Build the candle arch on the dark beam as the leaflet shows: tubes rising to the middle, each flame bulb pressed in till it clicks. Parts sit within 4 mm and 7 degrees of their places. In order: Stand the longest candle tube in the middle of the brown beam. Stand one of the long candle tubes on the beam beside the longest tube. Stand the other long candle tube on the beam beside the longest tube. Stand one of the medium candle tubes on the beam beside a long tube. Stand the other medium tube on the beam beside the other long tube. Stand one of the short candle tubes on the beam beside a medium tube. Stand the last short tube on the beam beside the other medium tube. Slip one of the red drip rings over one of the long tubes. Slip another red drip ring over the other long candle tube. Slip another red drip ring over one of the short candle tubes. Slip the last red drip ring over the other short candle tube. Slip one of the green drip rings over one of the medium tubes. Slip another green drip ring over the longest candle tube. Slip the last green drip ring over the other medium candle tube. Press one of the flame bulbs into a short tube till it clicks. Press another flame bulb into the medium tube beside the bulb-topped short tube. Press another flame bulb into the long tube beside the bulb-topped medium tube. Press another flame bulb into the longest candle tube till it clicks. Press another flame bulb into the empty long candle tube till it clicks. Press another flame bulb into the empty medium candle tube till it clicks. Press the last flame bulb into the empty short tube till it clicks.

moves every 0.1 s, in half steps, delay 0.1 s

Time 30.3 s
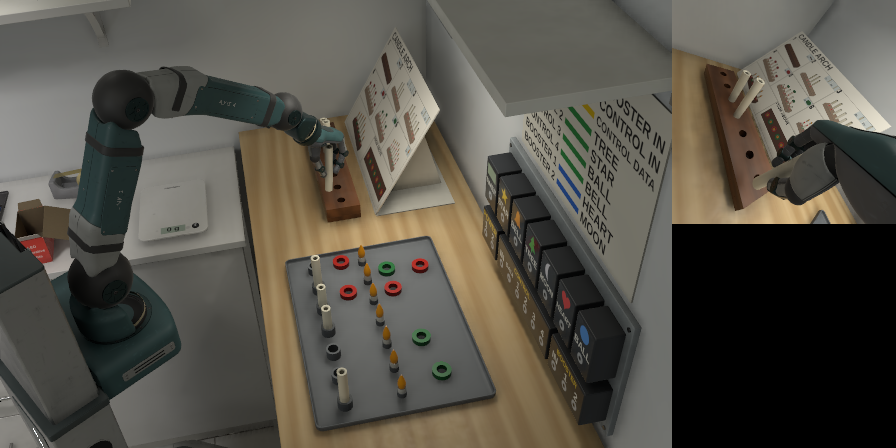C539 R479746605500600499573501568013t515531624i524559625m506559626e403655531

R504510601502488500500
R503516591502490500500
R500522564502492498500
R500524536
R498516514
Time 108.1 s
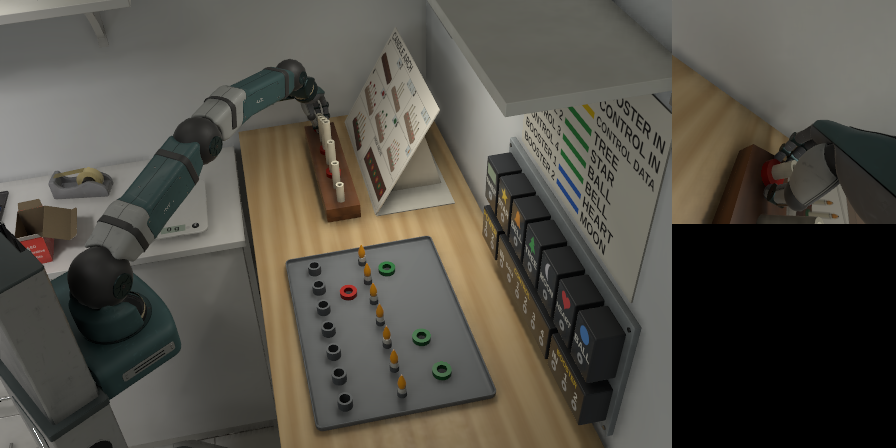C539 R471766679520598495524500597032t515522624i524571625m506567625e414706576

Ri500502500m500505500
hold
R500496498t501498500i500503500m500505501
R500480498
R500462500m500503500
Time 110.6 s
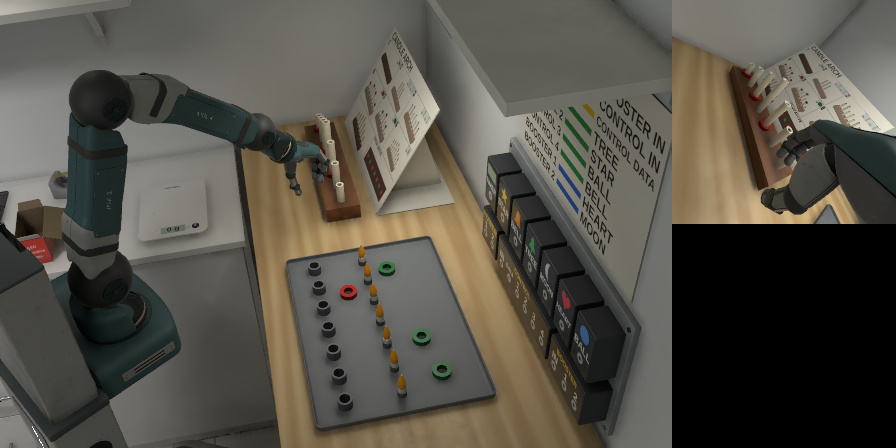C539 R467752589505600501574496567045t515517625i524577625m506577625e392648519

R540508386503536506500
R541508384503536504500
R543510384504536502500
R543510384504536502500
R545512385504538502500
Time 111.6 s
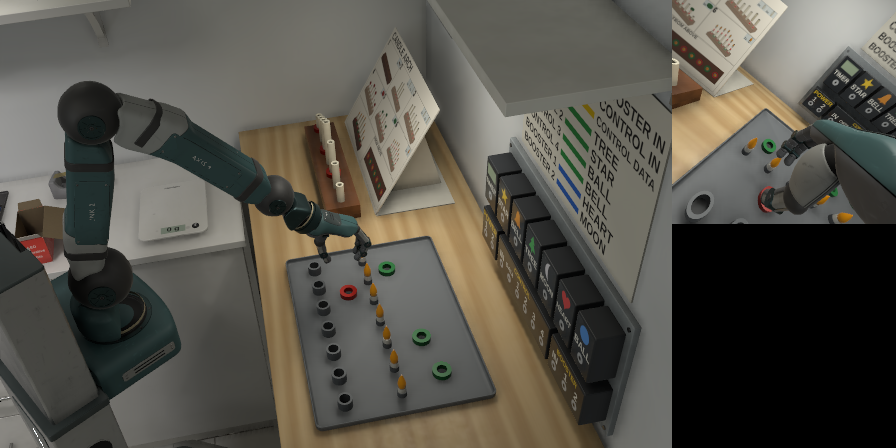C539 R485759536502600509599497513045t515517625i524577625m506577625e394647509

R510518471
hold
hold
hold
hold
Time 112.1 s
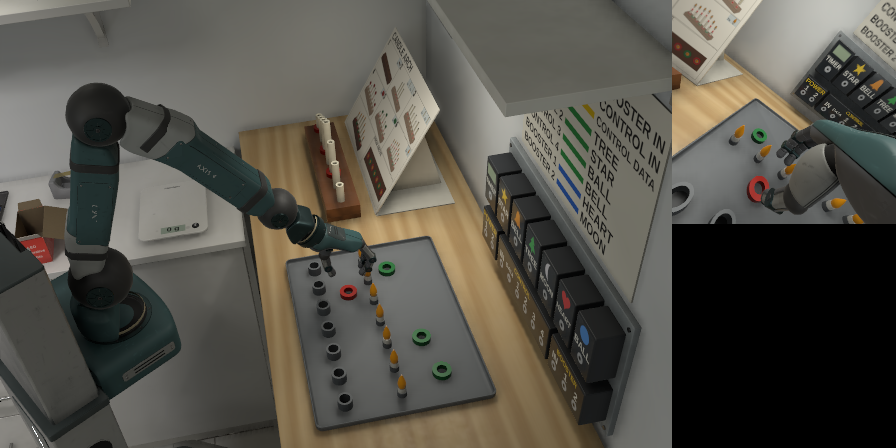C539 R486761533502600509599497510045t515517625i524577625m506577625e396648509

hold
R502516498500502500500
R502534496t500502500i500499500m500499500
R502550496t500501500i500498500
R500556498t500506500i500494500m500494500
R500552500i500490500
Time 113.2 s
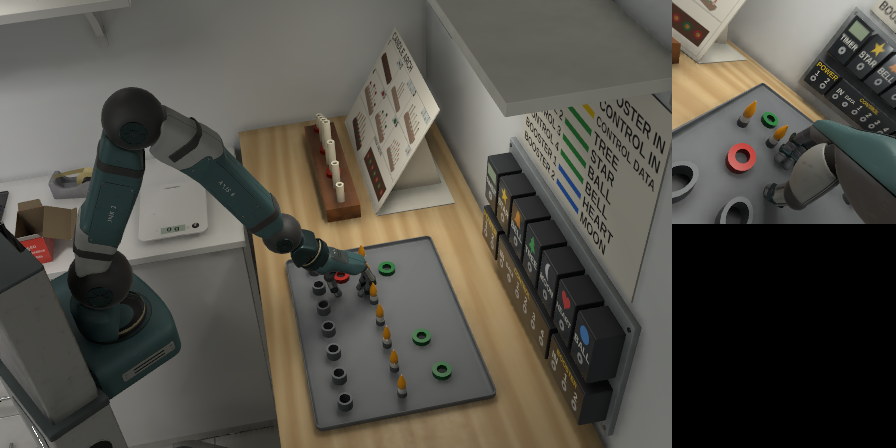C539 R487776532502600509600497509029t515524625i524568625m506569625e408652511

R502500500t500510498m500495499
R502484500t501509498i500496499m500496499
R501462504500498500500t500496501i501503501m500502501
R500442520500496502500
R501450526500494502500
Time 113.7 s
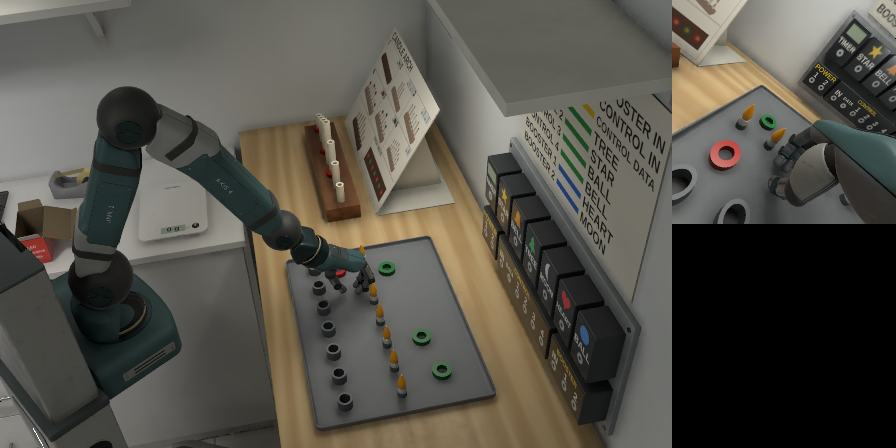C539 R487771533502600509599497510018t516531623i524564625m506565625e403650510

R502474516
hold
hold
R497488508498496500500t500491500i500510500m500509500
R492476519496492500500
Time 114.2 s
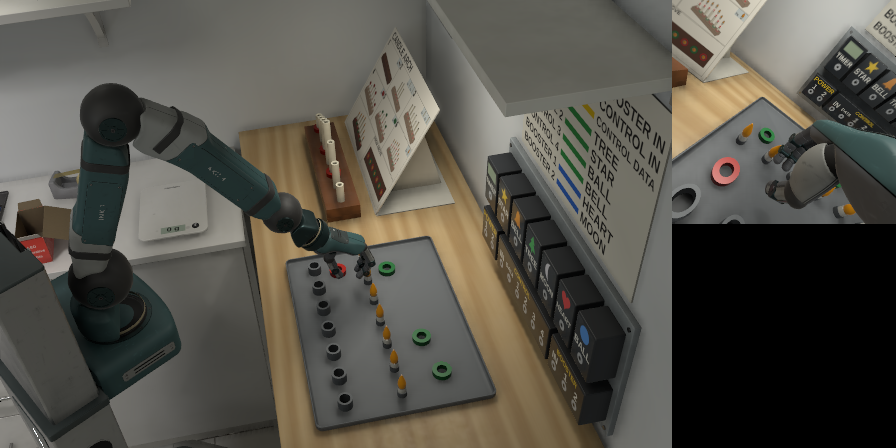C539 R487766536501600509599498512024t515527624i524566626m506567625e400649510

R486472534494482499500
R480474548492476501500
R479482552490474501500
R482490548492476501500
R487504537494484499500
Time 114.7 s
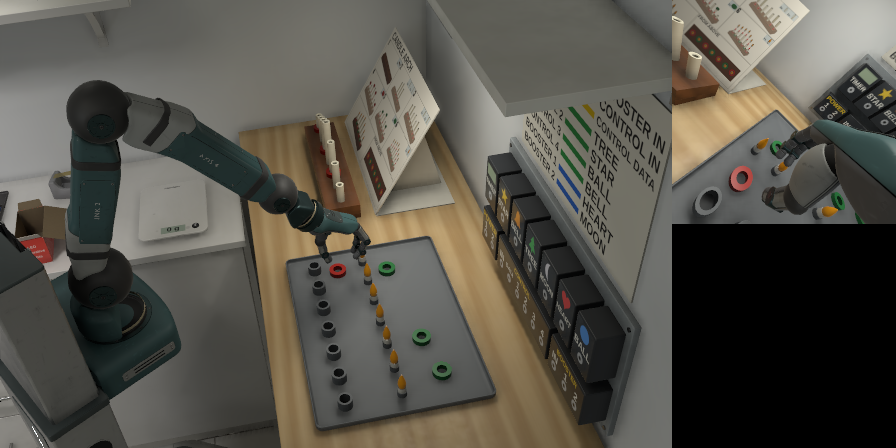C539 R483760545500600502595500530042t515519624i524576626m506575625e395648511

R491512523498490500500
R495510511
hold
hold
hold
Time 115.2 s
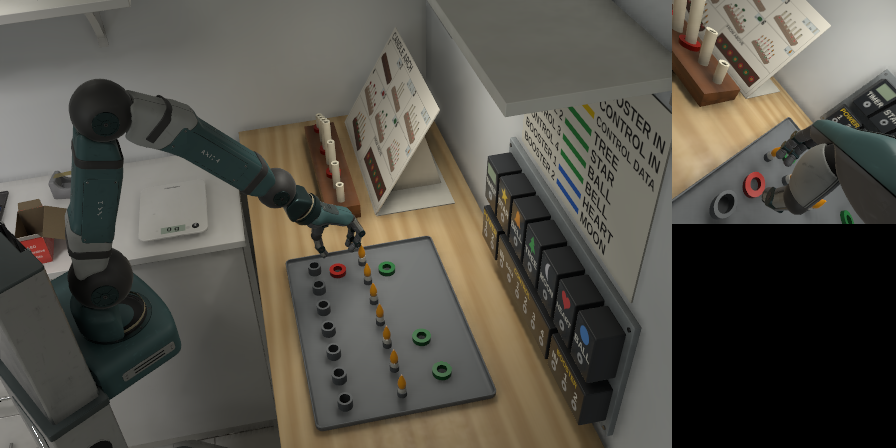C539 R481761549500600500593500536042t515519624i524576626m506575625e396648512

R500516502
R500534502
R500550502
R500556500t500505500i500494500m500495500
R500554500
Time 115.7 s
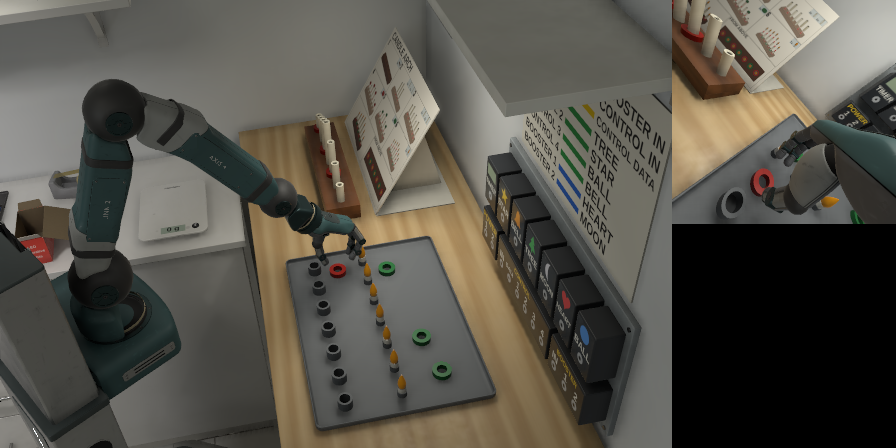C539 R481770550500600500593500536040t515519624i524574626m506574625e402651515

R500542500t500505500i500494500m500495500
R500524500t500504500i500495500m500495500
Rt500501500i500498500m500499500
Rt500504499i499497499m500498499
Rt501508499i499496499m500498499
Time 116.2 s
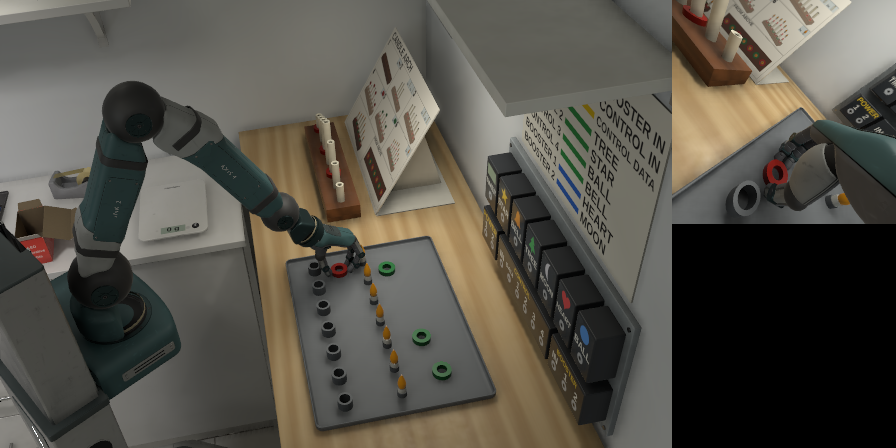C539 R481776550500600500593500536030t515524624i524569626m506569625e407653517

R498500500i499495499m500497499
R498484500t501510498i499494499m500496499
R500464502i499492499m500495499
R506438517500496502500t501508498i499493499m500496499
R510424533497492506500t500506499i499494499m500497499
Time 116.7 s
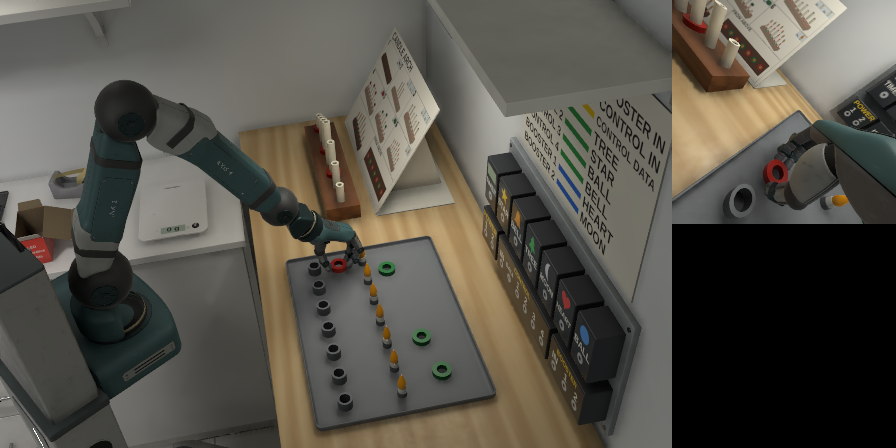C539 R482767552499600500593501538028t515525624i524568626m506567625e402650515

R515420556497490510500
R517426573495486511500
R518434585494484513500t501508499
R515440593494484513500t501509498
R510448598492484513500t502511497m500497499
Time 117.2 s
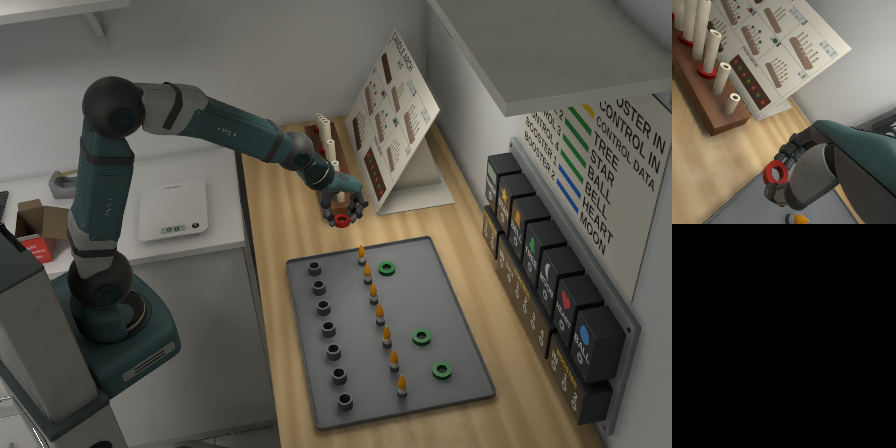C539 R486749572489599493586513549028t515525624i524568626m506567625e401650518

R506454601492482513500i500494498
R503462605492482513500t501510498m500496499
R499468607492484513500
R496484600493484511500
R493498588495486507500
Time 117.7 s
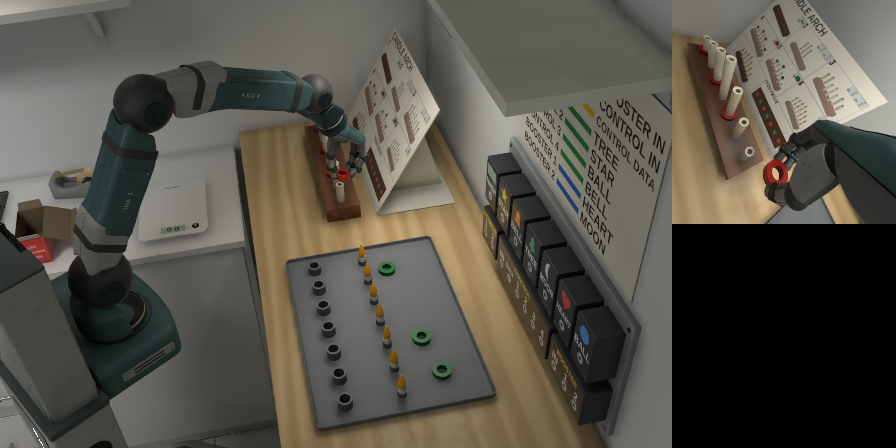C539 R486741597479596483575527560027t515525624i525568625m506567625e410658531

R493512560498492504500
R494520533500496502500
R498516514t501507498i499495499m500498499
hold
hold
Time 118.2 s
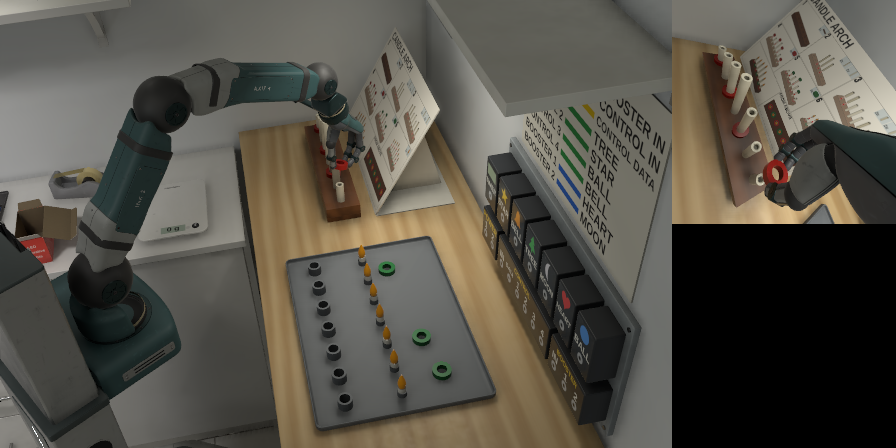C539 R485744604478596482573528562028t515525624i524568625m506567625e413662537

Rt502507499
R498502498
R499520496502502500500
R499538494502504500500
R499548496502504500500
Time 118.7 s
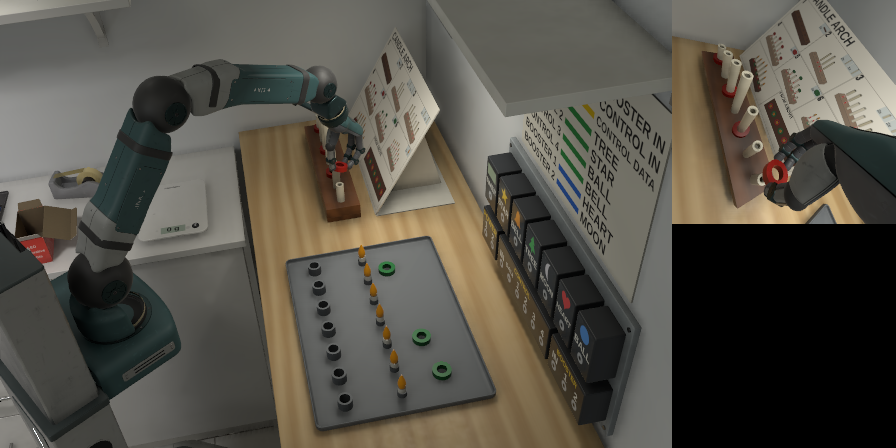C539 R485748603478596483574528561028t516524624i524568625m506567625e413662537

R498546498
R498530498
R498516498
R497506496
R493502493
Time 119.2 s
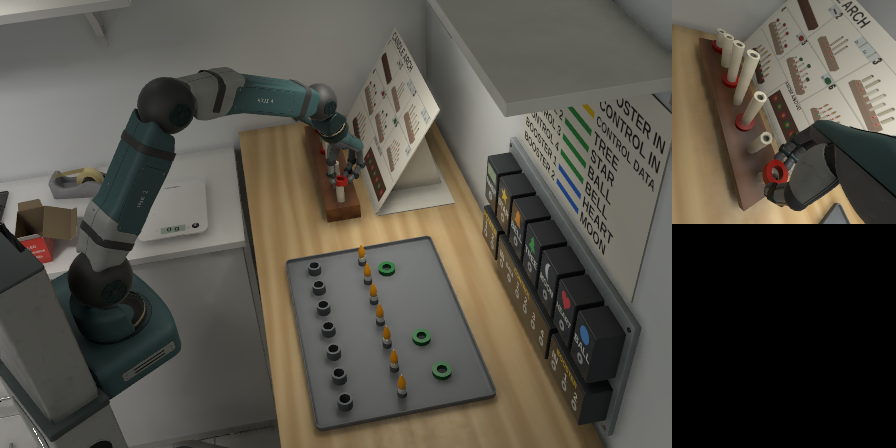C539 R484755602478596484575527561028t516524624i524568625m506567625e414663538

R495502493502502496500
R496506498505500495500
R498508500507500491500
R498508500507500491500
R498504498505500493500
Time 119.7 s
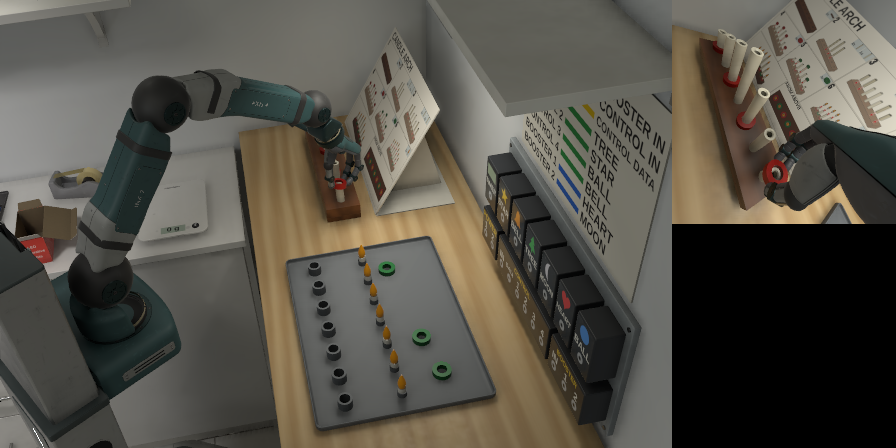C539 R484757602484598489576520562028t516524624i524568625m506567625e412661536

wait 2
R500500500500500500500
hold
R500500500502500498500
R500502500502500496500
R498504500505500495500
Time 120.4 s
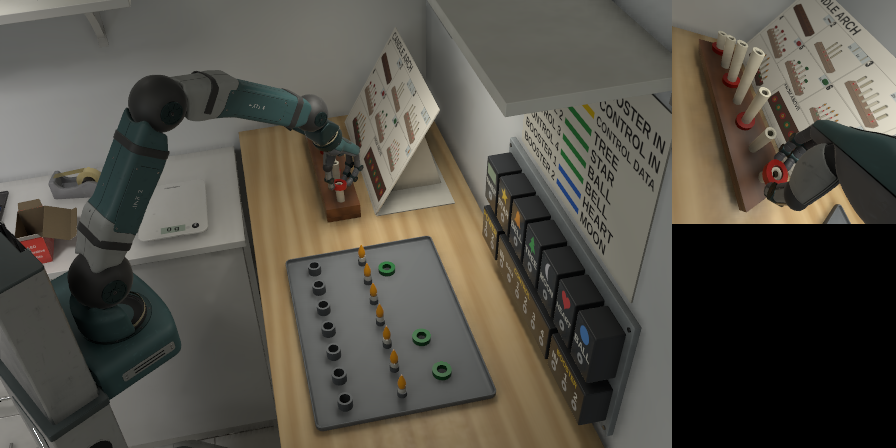C539 R484757602486598490576517562028t516524624i524568625m506567625e411660535

R498504500505500495500
R500504500505500495500
R500504498505500495500
R500504498505500495500
R498502500505500495500
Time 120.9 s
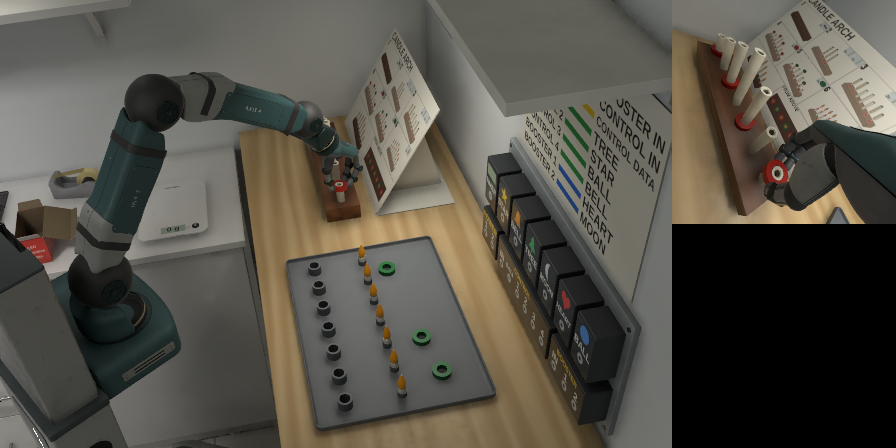C539 R484758602491599494577511563028t516524624i524568625m506567625e410659534

R498504500505500495500
R500506500505500495500
R500514500503500494500t500508499m500499500
R500524500502498496500
R500534500
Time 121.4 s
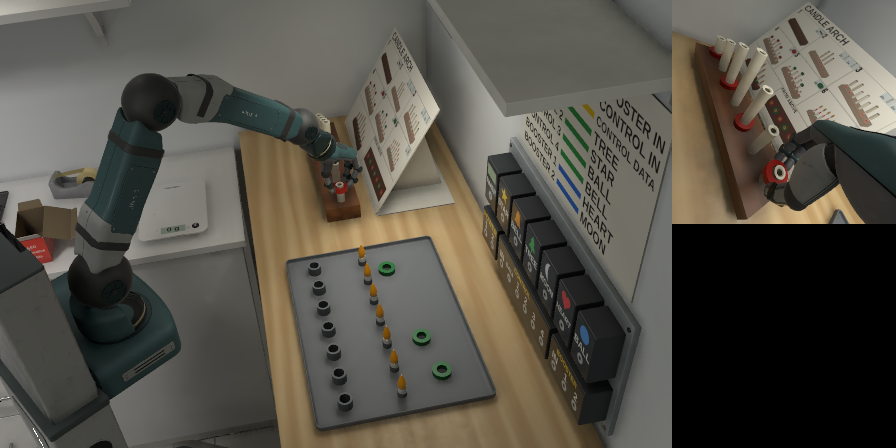C539 R484760602495600498577505563028t515525624i524568625m506567625e410659534

R500538500t500506499i499496499
R500524500t500502500i500499500m500499500
Rt501499500i500501500m500501500
R500500500502500498500t501497500i500503500m500503500
Rt501496500i500504500m500504500
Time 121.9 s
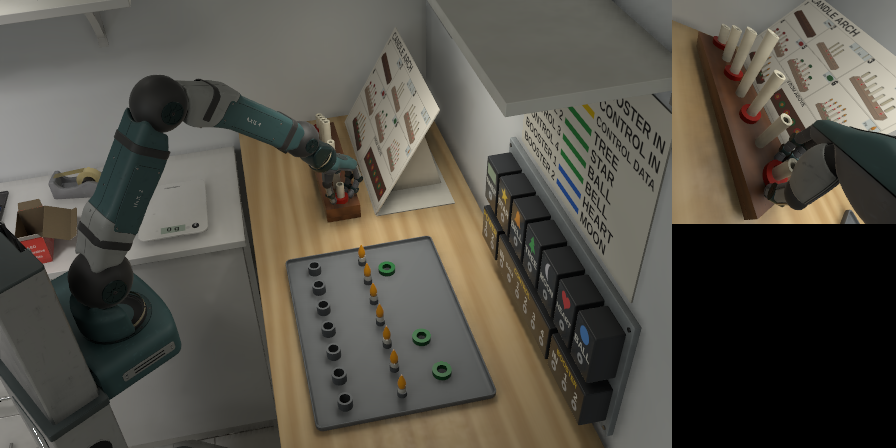C539 R484766602496600498577504564031t515523625i524569626m506569625e412660536

R500500500500500500500
Rm500502500
Ri500502500
R500496500t500497500i500504500m500504500
R500478500
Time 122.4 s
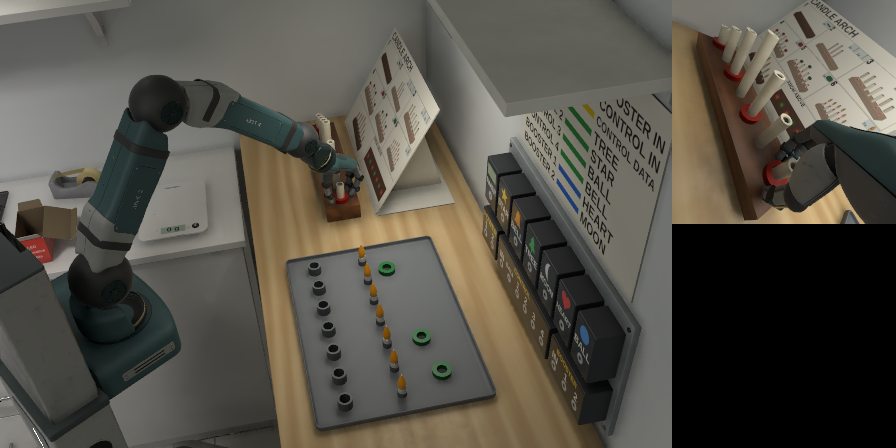C539 R484766602496600498577504564037t516520625i524573626m506572625e412660535

R500458500t500498500
R500444498i499500500
R503442490500502500500t500498500i499501500m500502500
R514450467500506500500
R527462443500512500500t500499500
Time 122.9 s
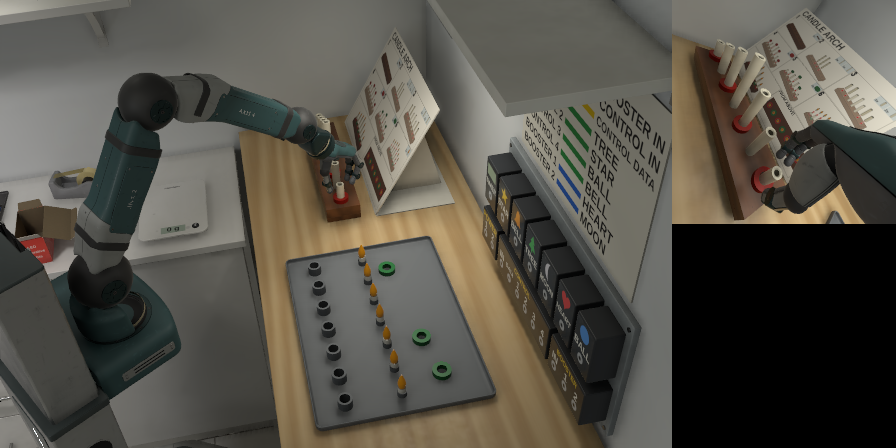C539 R485754599497600499578504562045t515517625i524576626m506577625e407656530

R539478416500518498500
R545490401500520498500
R548498393500522498500
R550506391500522498500
R550514391500522498500
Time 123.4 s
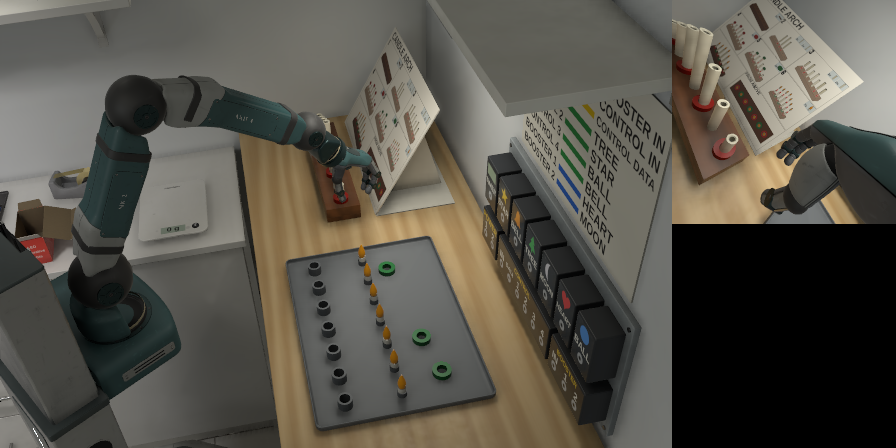C539 R494751578498600500587502549045t515516625i523577626m506577625e406653521

R550518391500522498500
R548526393498522498500
R544534403498518498500
R531538429498514498500
R517536460500508498500
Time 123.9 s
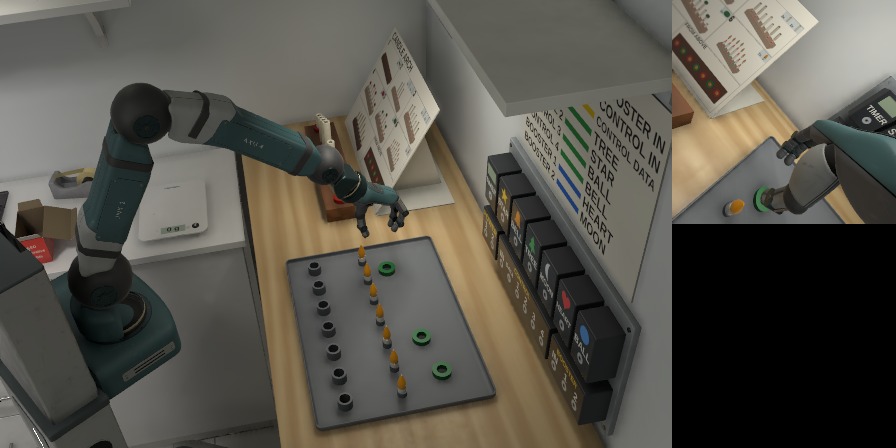C539 R507758551500600500595500531045t515516625i523577626m506577625e412655516

R506522481
hold
R502500496
hold
hold
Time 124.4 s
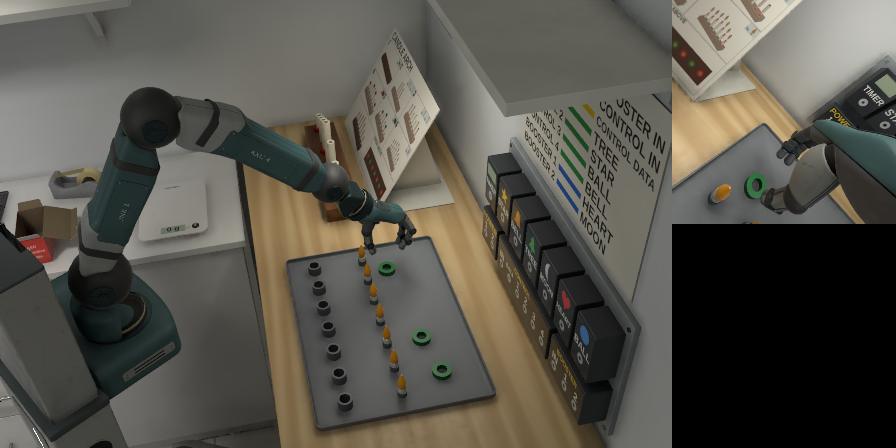C539 R508761549500600500596500529045t515516625i523577626m506577625e414656516

R500500500
R500508500
R500524500500500500500
R500542498t500502500i500499500m500498500
R500554498
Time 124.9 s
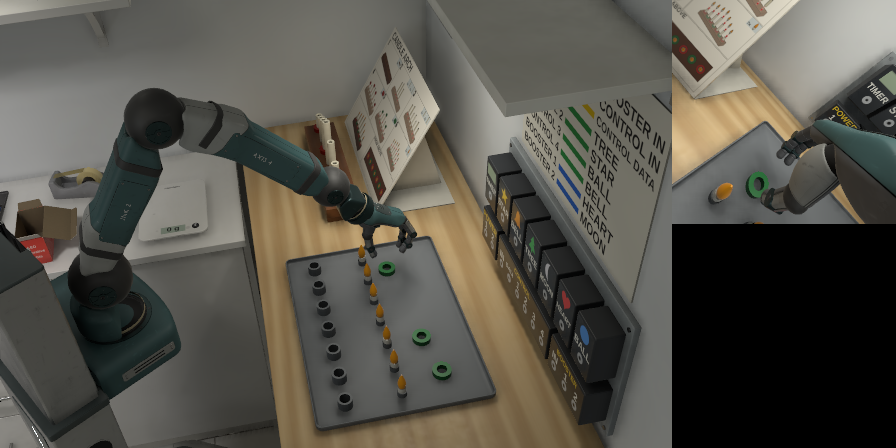C539 R508766549500600500596500529045t515517625i523577626m506577625e416657517

R500556500t500506500i500494500m500490500
R500550500m500495500
R498534500t500505500i500494500m500495500
R498516500t500501500i500494500m500496500
Rt500504499i500498499m500497499
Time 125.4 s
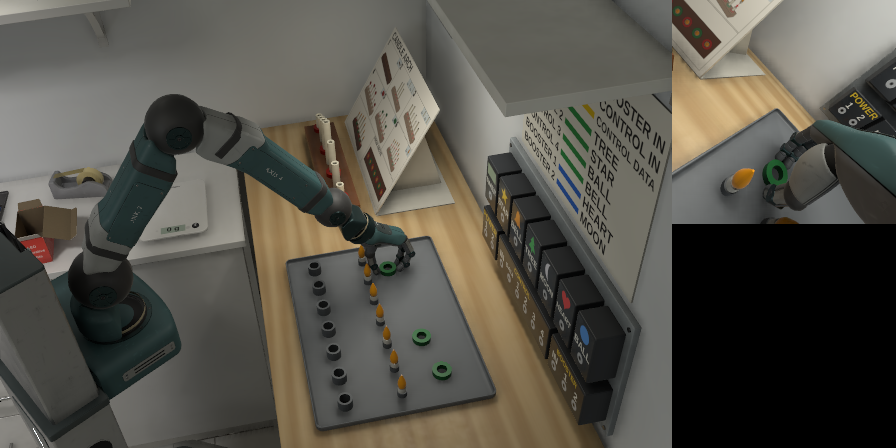C539 R508776549500600500596500529032t515522625i524570626m506569625e422661518

Rt500508498i500497499m500496499
Rt501511498i500496499m500496499
R500492500
R502476502t501511498i499495499m500496499
R498456514500498500500t501509498
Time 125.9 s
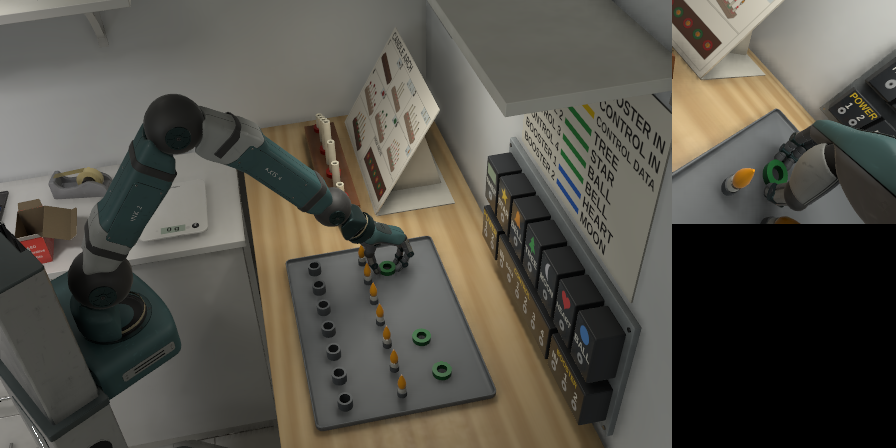C539 R508774549500600500596500529029t515524624i524569625m506567625e420660518

R494444535500492498500t500507499i499496499
R490440561500488496500
R487444585502484496500
R486448599503482494500
R485454605503480494500
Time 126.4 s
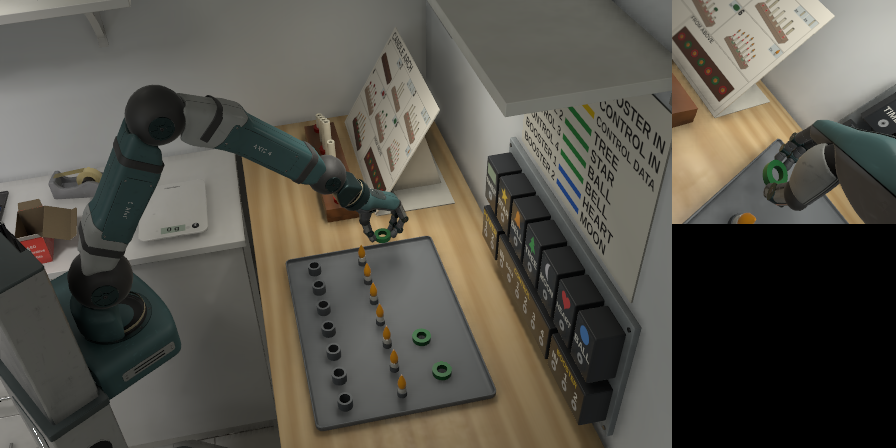C539 R505760566503600501591497540029t515524624i524568625m506567625e413656521

R485458607503480494500
R484460609505480493500
R482462611505482493500t501509498
R478464608505482493500t501510498i500496499
R478468608505482493500t501511498i500495499m500495498
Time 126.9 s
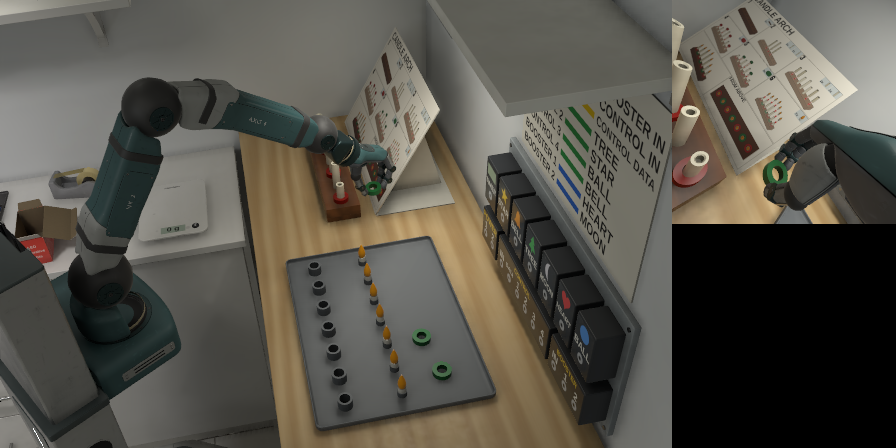C539 R502749593509599505583490556029t516524624i524568625m506567625e411657528

R476468610507482493500
R474468610507484495500i499495499
R472470609507484495500
R470472609507482493500
R468474609507482493500
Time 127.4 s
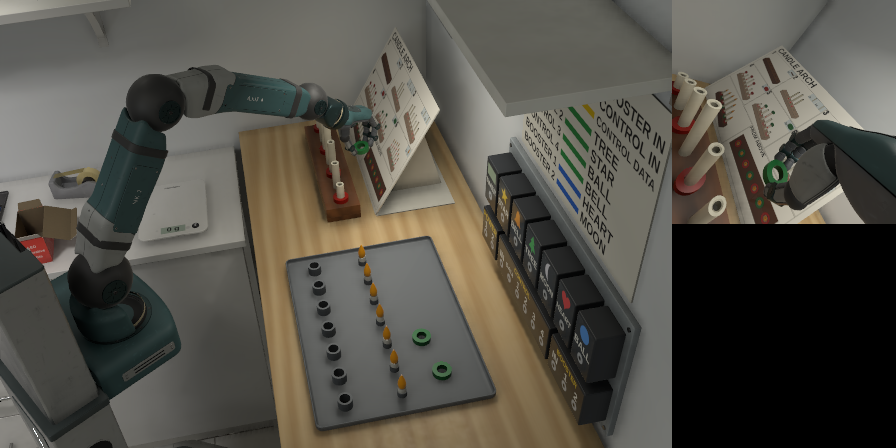C539 R495740624514598513571482568028t516524624i524568625m506567625e411661538

R464474608507484495500
R461478606507484495500
R455480605507484495500
R451482603509484495500
R444490598509484495500t500509498
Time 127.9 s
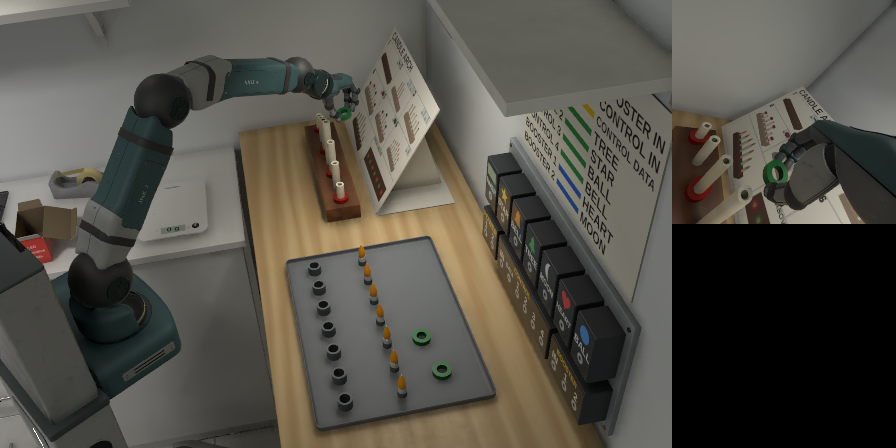C539 R484735652515597520559475576028t516524624i524568625m506567625e410667549

R437498589507484495500t500510498
R441508571504486497500
R454516545504490499500
R471518523t500509498i499496499
Rt500507499i500497500m500496499
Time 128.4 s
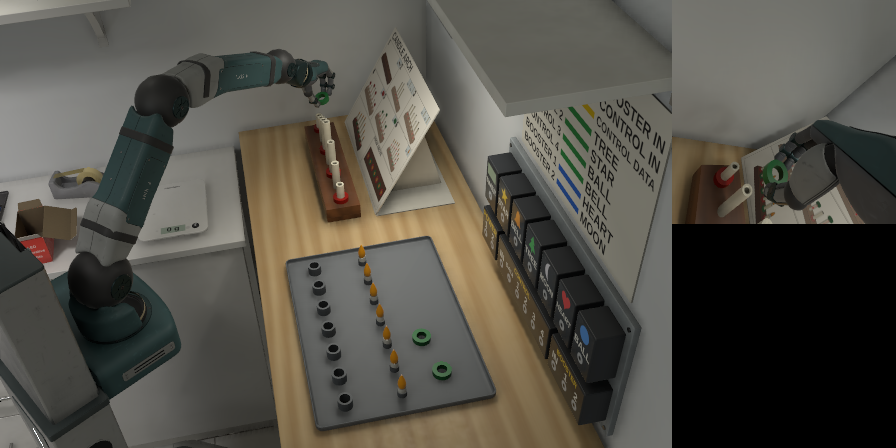C539 R473737665516596524552471581028t516524624i524568625m506567625e407671555

hold
R498498500
hold
R500506500
R500518500498500502500
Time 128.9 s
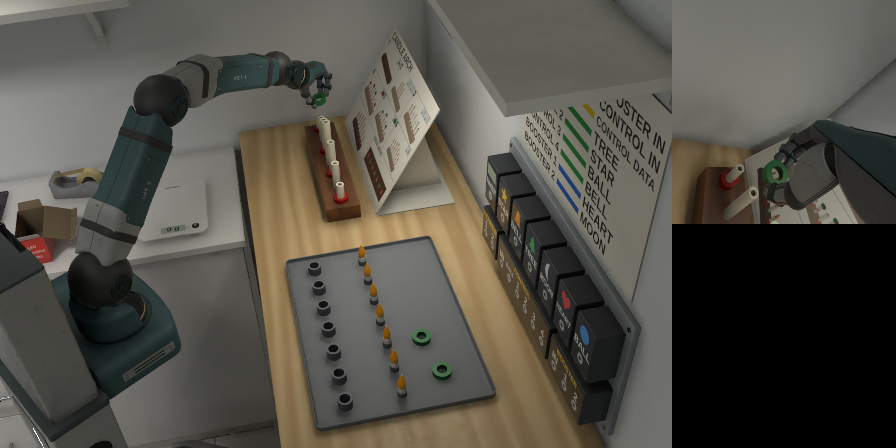C539 R472738665515596525552471580029t515524625i524568626m506567625e407671555

R500530498496500503500
R500536498496500503500
R500538498
R500534500498500502500
R500524500
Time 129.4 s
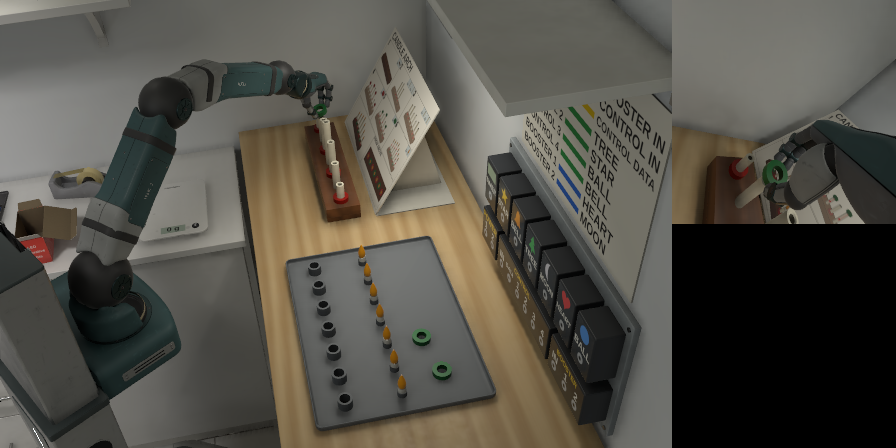C539 R472747665513597522552475581029t515524625i524568626m506567625e409674558

R500516500
R502508502
R505504509
R507502509498500502500
R505504507496500503500
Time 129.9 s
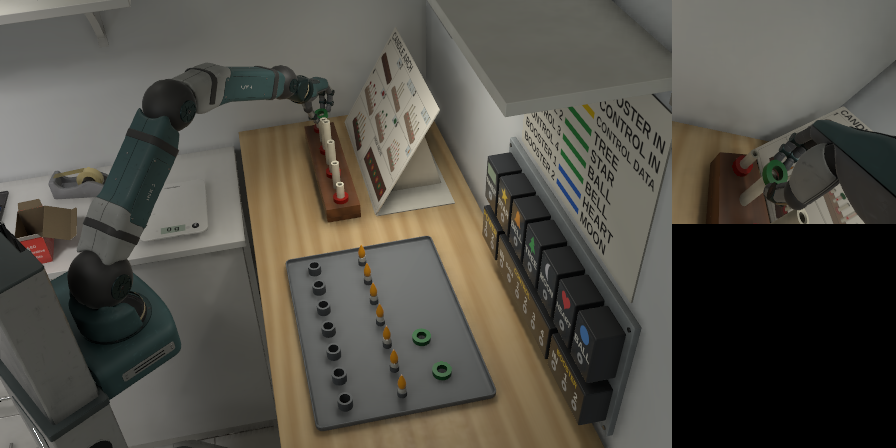C539 R473749666513597521553476581029t515524625i524568626m506567625e410676559

R502506502493500505500
R500508500491500507500
R500504500491500505500
hold
hold
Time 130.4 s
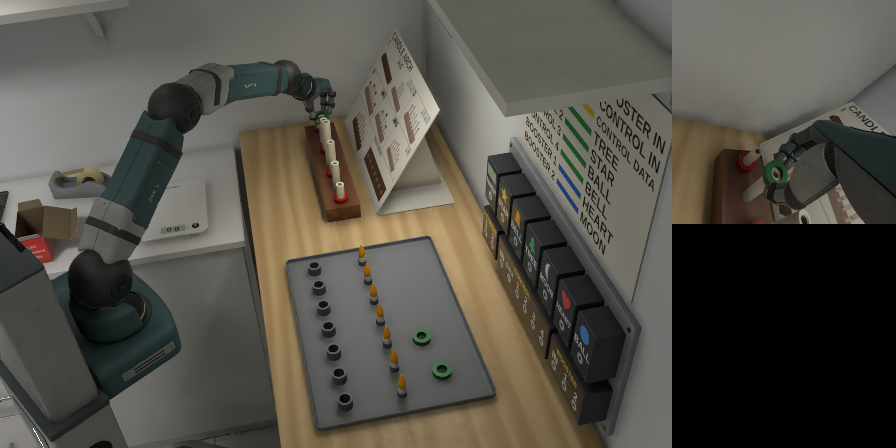C539 R473750666509599514554483583029t515524625i524568626m506567625e411679561

hold
R500502500498500502500
R500502500496500503500
R502504500493500505500
R502502500493500505500
R502502500494500503500
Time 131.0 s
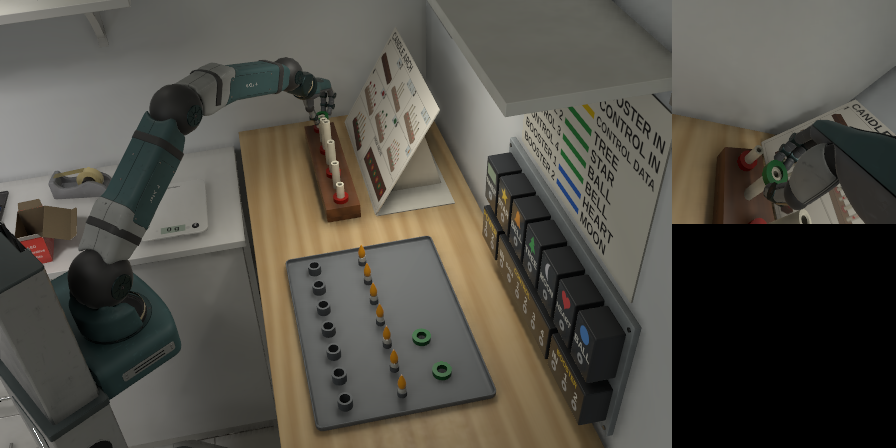C539 R473751666506599511554488583029t515524625i524568626m506567625e412681562

R500502502494500503500
R500502502493500505500
R500504502493500505500t501507498i499496499
R500504500494500503500
R502502500494500503500
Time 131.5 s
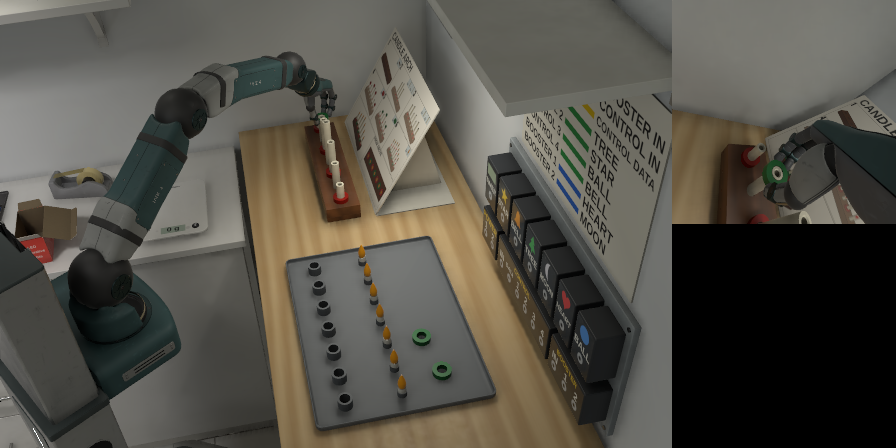C539 R473752666502600505554495584029t516524624i524568626m506567625e413684564

R502502500494500503500
R500506500493500505500
R500506502493500505500
R500512502493500505500
R502536502
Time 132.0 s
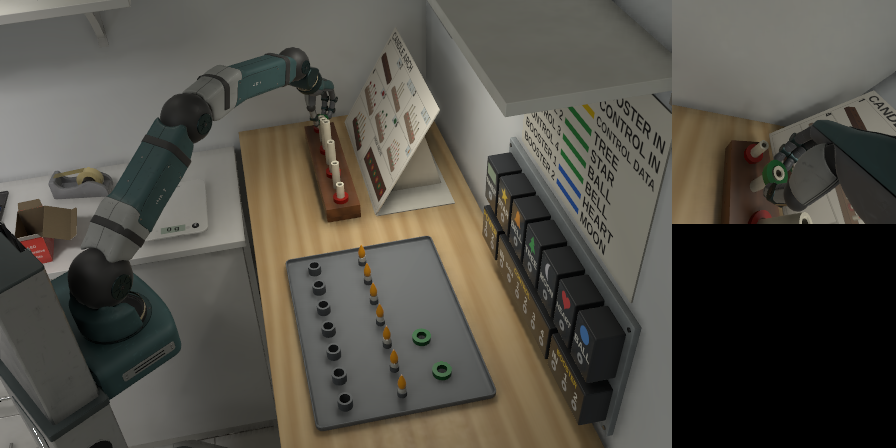C539 R473754666498600498554503584029t516524624i524568626m506567625e415689567

R502556500
R500562500
R500548500t500506499i499498499m500498499
R500530500t500502500i500499500m500499500
R500510500t500499500i500501500m500501500
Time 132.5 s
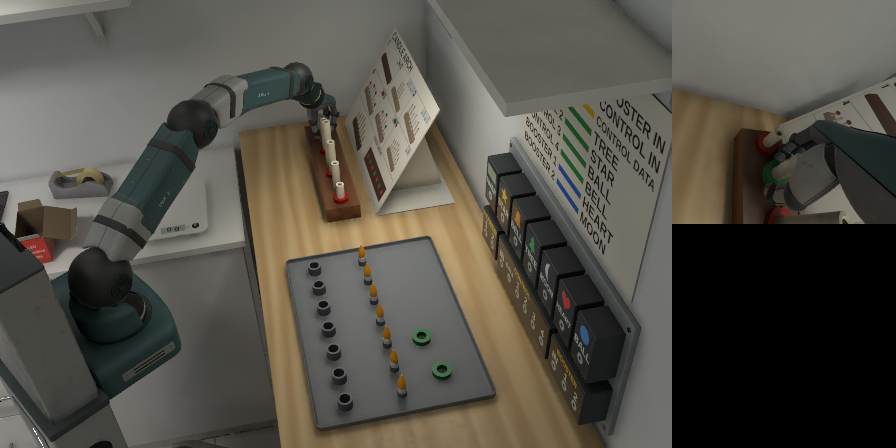C539 R473766667497600497554504584030t516523624i524569625m506567625e416693569

Rt500497500i500503500m500503500
Rt500496500i500504500m500504500
hold
Rt500499500i500502500m500504500
Rt500501500
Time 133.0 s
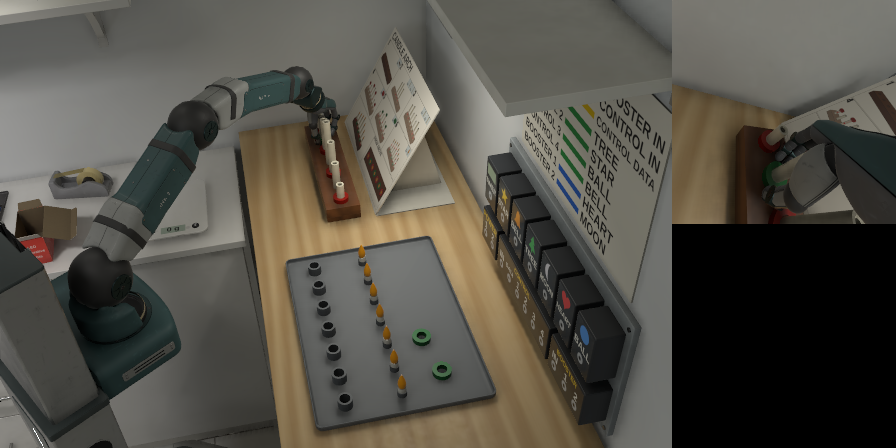C539 R473766667498600498554503584038t516519624i524573626m506572625e416693569

R500496500t500499500i500503500m500504500
R500480500
R500456500
R500426498
R500404496
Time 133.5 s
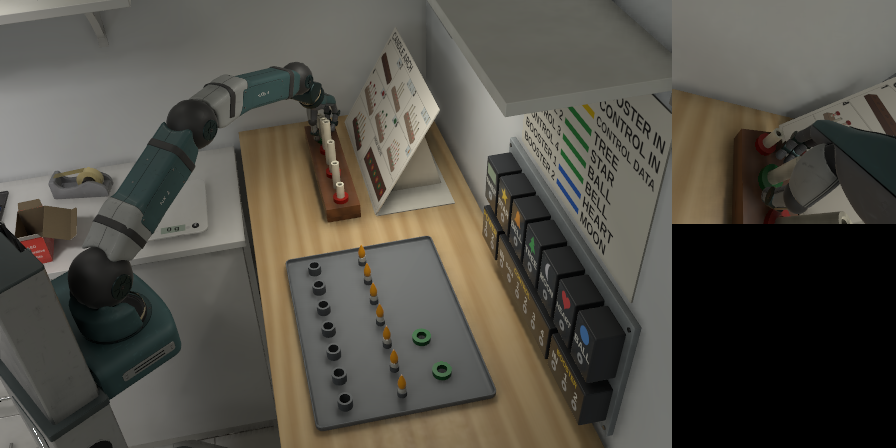C539 R473760667498600498554503584042t516519624i524575626m507576625e415690568

R504400486500502500500
R507408473t500498500i500502500m500502500
R515420447500506500500
R520434424500510500500
R524452404500512500500
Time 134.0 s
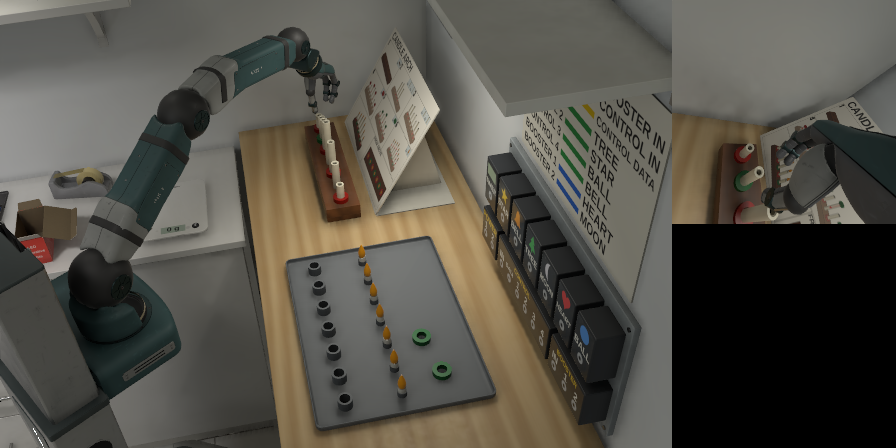C539 R475737659498600498557503582045t515517624i524577626m507577626e413677559

R527468397500512500500
R531482393498514500500
R532490391498516500500
R532496389500516500500
R530500389498516500500
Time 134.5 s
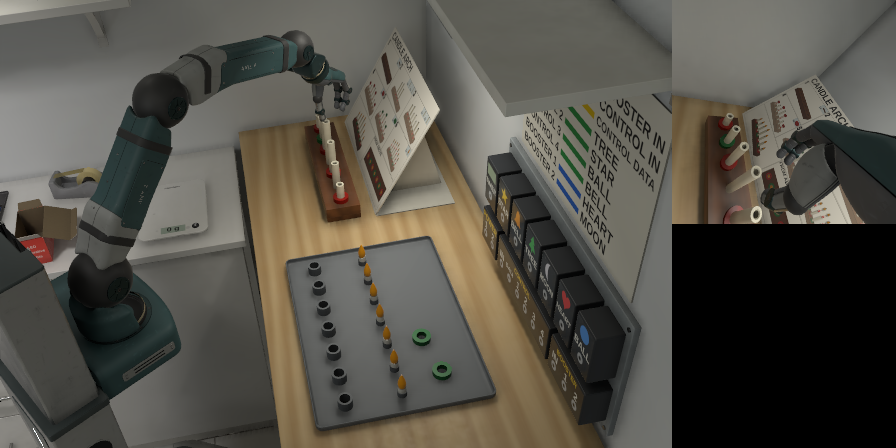C539 R482730632498600499567502574046t515517624i524577626m507578626e408661541

R530504387498516500500
R532508387498518500500
R532510389500518500500
R532514389500520500500
R532516389498520500500
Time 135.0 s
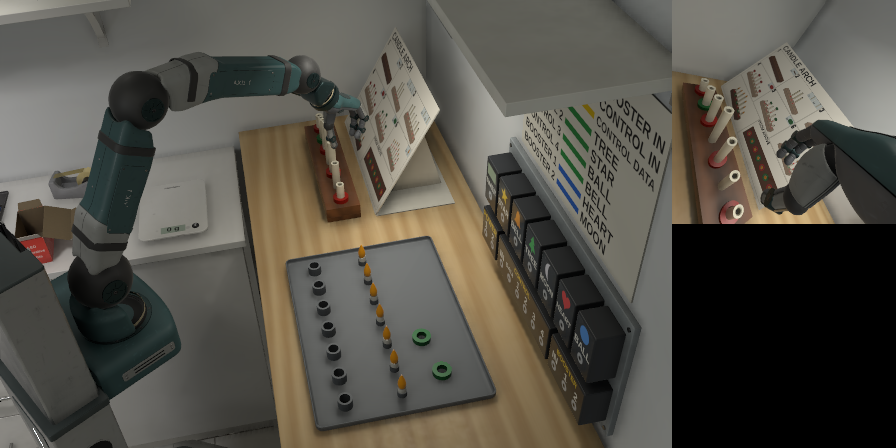C539 R490732603498600500578501562046t515517624i524577626m507578626e404654527

R532516387498520500500
R532518387498520500500
R532520387498522500500
R532522387500522500500
R532522389500522500500
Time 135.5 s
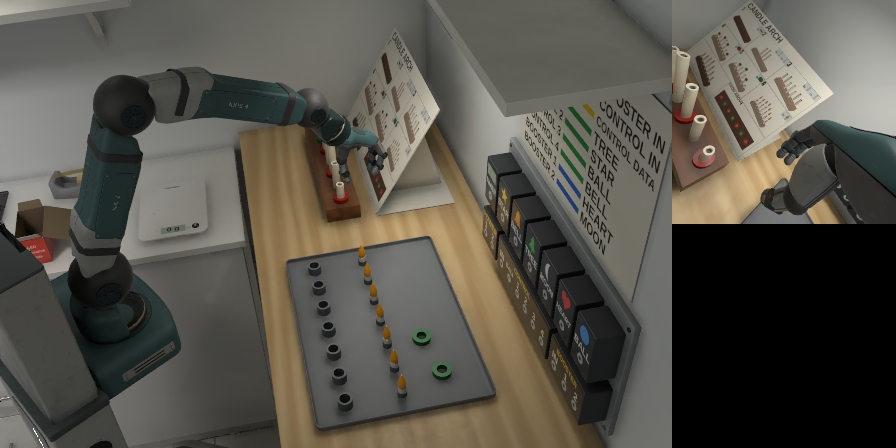C539 R497737575498600500589501546046t515517624i524577626m507578626e402651518

R530522389498522500500
R532522387498522500500
R530524387498522498500
R530526387500522498500
R530528387500522500500
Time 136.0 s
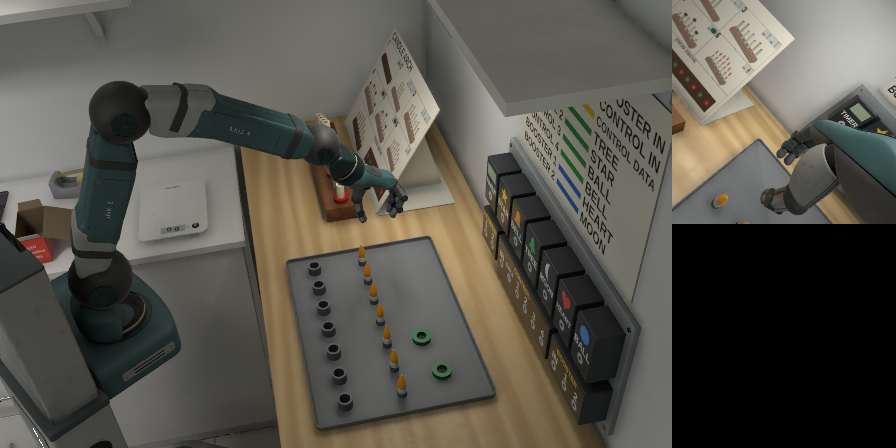C539 R505744544499600500597501526046t515517624i524577626m507578626e403651512

R532528389498522500500
R530530389498522500500
R528530387500522498500
R528530389500522498500
R530532389498522500500
